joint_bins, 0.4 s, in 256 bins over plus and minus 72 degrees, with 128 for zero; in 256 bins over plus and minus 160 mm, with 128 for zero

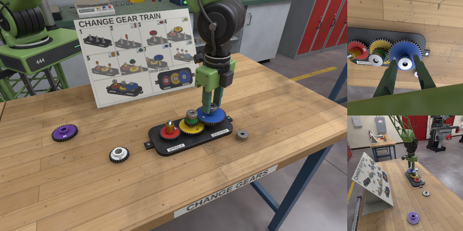R joints 3 49 95 0 36 -164, 917 -50 920, 0 0 -100, 32 95 0, 40. Torso joints 707. Base. Camera 1048 -540 1279, -37 70 -61, 89 45 -2

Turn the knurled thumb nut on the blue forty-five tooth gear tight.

128 128 128 128 128 125 0 128 128 128 128
